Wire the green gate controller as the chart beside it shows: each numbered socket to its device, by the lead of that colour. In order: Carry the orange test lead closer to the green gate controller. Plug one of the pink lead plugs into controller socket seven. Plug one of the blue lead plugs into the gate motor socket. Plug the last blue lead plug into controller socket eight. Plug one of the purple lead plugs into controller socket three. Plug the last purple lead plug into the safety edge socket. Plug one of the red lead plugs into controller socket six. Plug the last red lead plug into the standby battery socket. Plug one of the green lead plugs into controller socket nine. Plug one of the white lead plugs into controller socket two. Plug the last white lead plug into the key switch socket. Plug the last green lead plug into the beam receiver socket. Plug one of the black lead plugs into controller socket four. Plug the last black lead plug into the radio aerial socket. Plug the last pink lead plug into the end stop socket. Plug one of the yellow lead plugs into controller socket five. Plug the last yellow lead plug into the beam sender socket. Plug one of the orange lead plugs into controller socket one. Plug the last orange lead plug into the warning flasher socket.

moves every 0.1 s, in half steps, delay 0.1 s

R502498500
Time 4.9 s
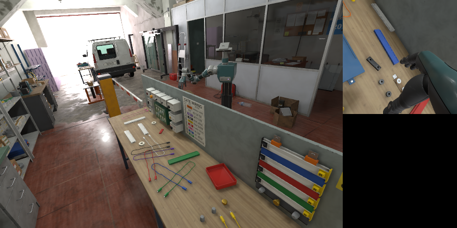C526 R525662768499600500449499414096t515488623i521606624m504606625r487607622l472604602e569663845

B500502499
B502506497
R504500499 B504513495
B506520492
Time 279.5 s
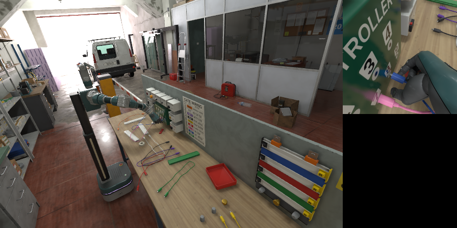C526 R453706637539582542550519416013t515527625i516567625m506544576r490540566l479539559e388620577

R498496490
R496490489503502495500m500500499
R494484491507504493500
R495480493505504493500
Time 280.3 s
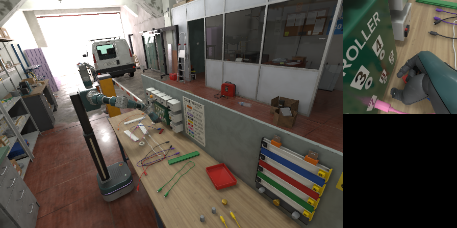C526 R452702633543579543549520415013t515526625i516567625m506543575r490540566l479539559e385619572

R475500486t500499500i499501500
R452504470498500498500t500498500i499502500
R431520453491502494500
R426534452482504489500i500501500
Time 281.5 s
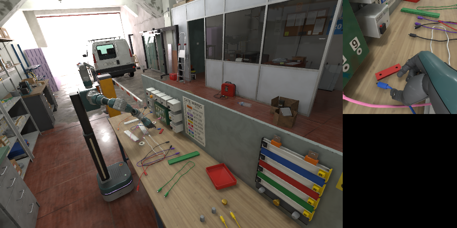C526 R436710621551581530547503412016t515525625i515568626m506544574r490540566l479539559e382622567

R518520511t500506499i500495499r500500499
R536540520t500502500i500498500r500501500
R540554521r500501500
R529556517r500500501
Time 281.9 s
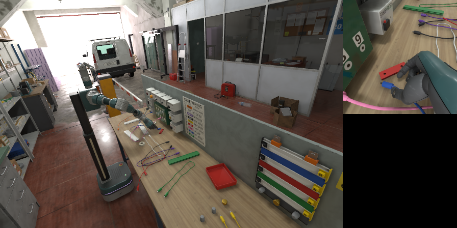C526 R441716624551581530547503412011t515528624i515566625m506543574r490540566l479539559e385624572

R514536508
R503510504502500500500
R496496501
hold
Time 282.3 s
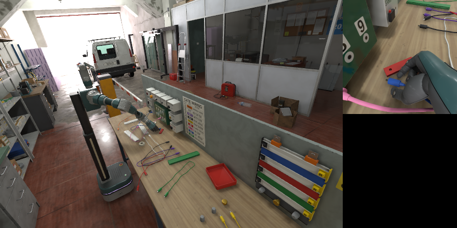C526 R445722626551581531547504412013t515527625i515567626m506543574r490540567l479539559e387629578

hold
R498500500
R498502500
R498502500
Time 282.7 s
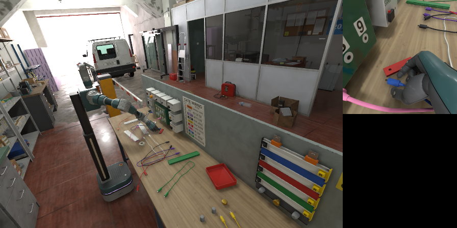C526 R444722626551581531547504412013t515527625i515567626m506543574r490540567l479539559e387629577

R498502500
hold
R496504503i499500500
hold
R496502501t500504500i499498500
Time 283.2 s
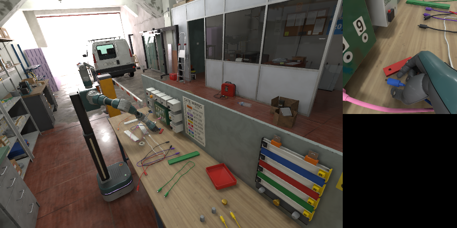C526 R444723626551580531547503412013t515527625i515566625m506543574r490540567l479539559e387629578

Rt500506500i500495500
R496502501500500502500t500506500i500495500
Rt500506500i500494500
R496502503t500505500i500494500
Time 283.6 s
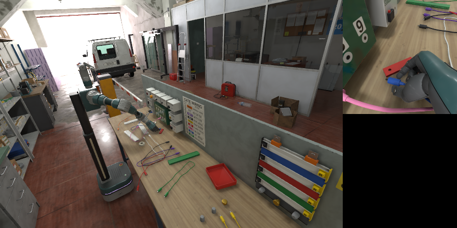C526 R444723625551581530547504412005t515533625i515564626m506543574r490540567l479539559e387629578

Rt500505500i500493500
Rt500503499i500495499r500500499
R496502503t501507497i502491497m500500499r500500498l500500499
Rt501511496i502487495m500500497r500500497l501500497
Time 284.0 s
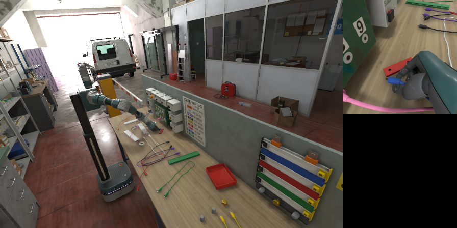C526 R444722625551581530547504412002t515535625i515561627m506543574r490540566l479539559e387629578

Rt501513496r500500497
Ri501487496m500500497r500500497l501501497
Ri502488496m500500497r500500497
Rm500500497r500500497l500500498
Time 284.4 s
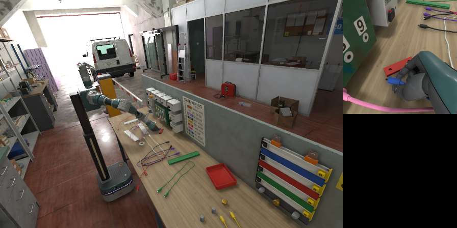C526 R444723626550581531547504412001t515535625i515560626m506544571r490540562l479539556e387629578

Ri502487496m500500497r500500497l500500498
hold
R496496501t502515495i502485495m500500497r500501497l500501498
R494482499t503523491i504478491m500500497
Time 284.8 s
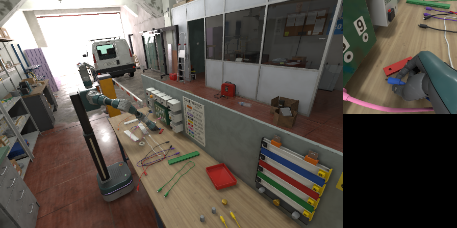C526 R444723626550581531547504412001t515535625i516560626m506544567r490540559l479540553e387629578

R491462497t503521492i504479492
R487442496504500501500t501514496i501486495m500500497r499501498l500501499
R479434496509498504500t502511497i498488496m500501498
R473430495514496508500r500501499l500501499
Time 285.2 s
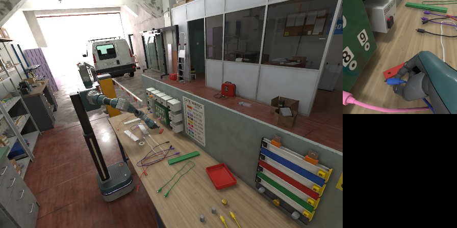C526 R442714625549581532547506412001t513536624i517559626m506544564r490541557l478541552e386626573

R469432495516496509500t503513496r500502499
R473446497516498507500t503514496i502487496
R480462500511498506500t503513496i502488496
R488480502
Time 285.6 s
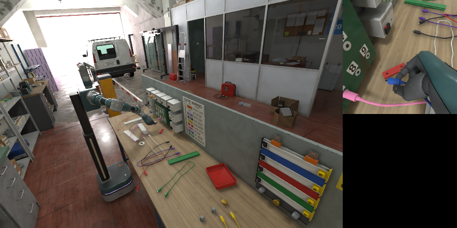C526 R437702624544580542548518414001t513536625i516560626m506545563r490543556l478542551e378620561

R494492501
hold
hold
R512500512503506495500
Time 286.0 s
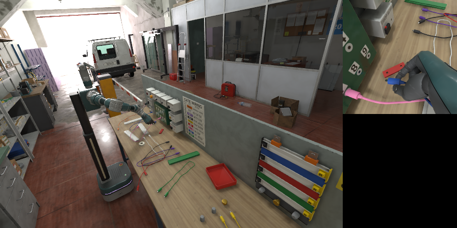C526 R436700624543580543549520415001t513535625i516559626m506545563r490543556l478542551e377619559

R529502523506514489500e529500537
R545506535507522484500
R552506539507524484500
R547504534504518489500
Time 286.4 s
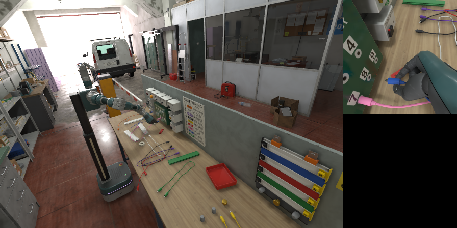C526 R444701629554574541541520411001t513535625i516559626m506545563r490543556l478542551e382620566

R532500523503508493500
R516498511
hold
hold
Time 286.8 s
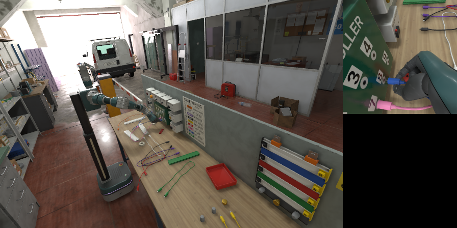C526 R450702634559571539536520409001t513535625i516559626m506545563r490543556l478542551e386622574

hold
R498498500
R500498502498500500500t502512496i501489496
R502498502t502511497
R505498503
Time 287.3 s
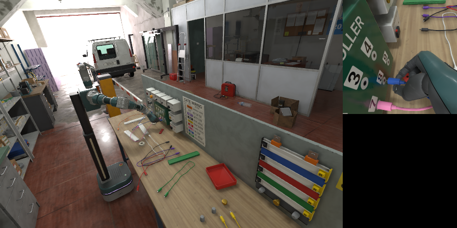C526 R451702634558571539536520409001t513535625i516560626m506545563r490543556l478542551e386622574

R503498504
Rt503511497i502490497
R499498504
R501498504
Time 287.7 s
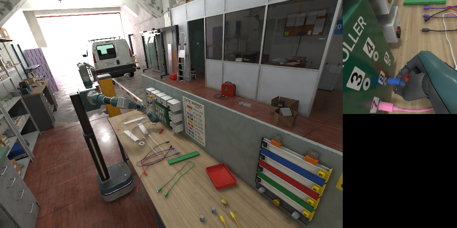C526 R452702634558571539536520409002t513535625i516559626m506545563r490543556l478542551e387622575

Rt503512496i502488496
R501498504t503514496i502486496
Rt504516495i502484495
Rt504517494i502483493
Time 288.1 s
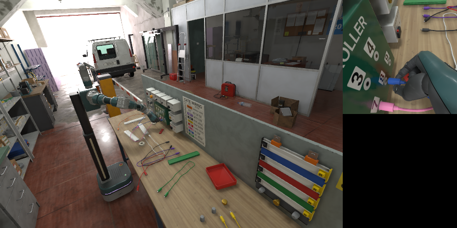C526 R452702634558572538536520409001t513536624i516560626m506545563r490543556l478542551e387622575

Rt504519493i503481492
Rt504520493i503480492
R500498502
R500498502504502499500
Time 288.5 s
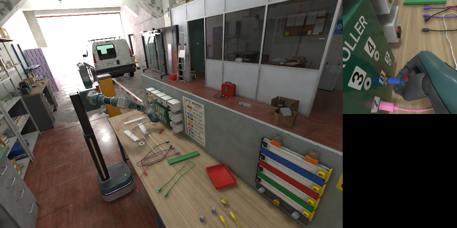C526 R452702634558572538536520409001t512536624i516559626m506545563r490543556l478542551e387622576

R500500502510502500500
R501502504514504500500
R503502504516504499500
R503500504514504500500
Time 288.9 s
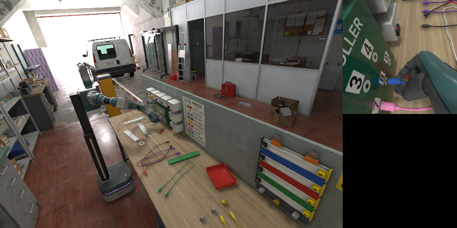C526 R452702634559569542534526410001t512536624i515559626m506545563r490543556l478542551e386622574

hold
hold
R501500504497500492500
R501500506491498483500
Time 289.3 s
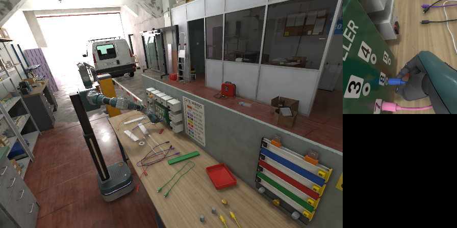C526 R452702634560567544533530410001t511537624i515559626m506545563r490543556l478542551e386623573

R501502506488498480500
R501502506489498482500
hold
R501498506497500494500
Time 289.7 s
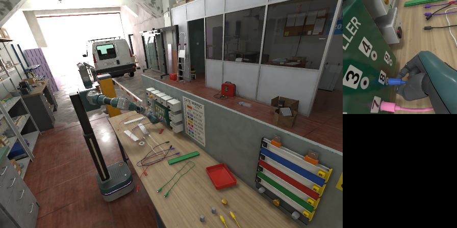C526 R452703635567562540537519409000t511537624i515559626m506545563r490543556l478542551e387625576

hold
hold
R503494506497502505500t506522492i504477491
R503492506494504511500t507524490i505475489
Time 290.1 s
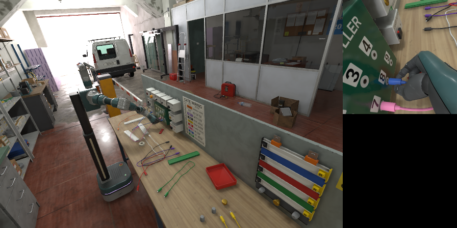C526 R452703635568562539537518409000t511537624i516559626m506545563r490543556l478542551e387625577

R503490508493506516500t507525490i504474489
R504490513492506514500
R504494511494504509500e510488521
hold
